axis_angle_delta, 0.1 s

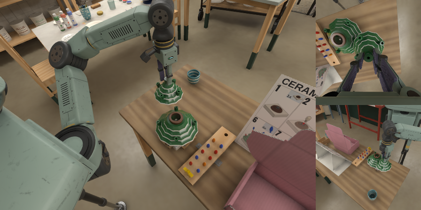R 622 -61 215, 0 1 -100, 56 83 1, 25. Base. Camera 217 -320 650, 49 40 -78, 51 -85 -11

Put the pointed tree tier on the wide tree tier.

position: -3.7 -3.4 1.7; rotation: -0.11 0.02 -0.99 5.0; gripper: 1.7
base: 0.0 0.0 0.0
